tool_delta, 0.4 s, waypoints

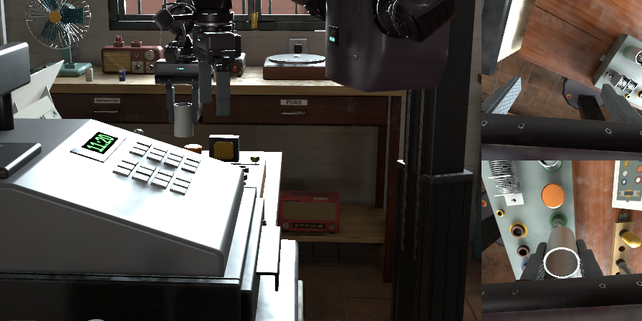R -124 341 1659, 0 100 0, -100 0 8, 39. L -47 247 1324, 0 100 0, -28 0 96, 110. Base. Camera 561, 0 26 97, 100 0 0

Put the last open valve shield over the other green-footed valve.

R497493512501499499488 L501499501 B500500500
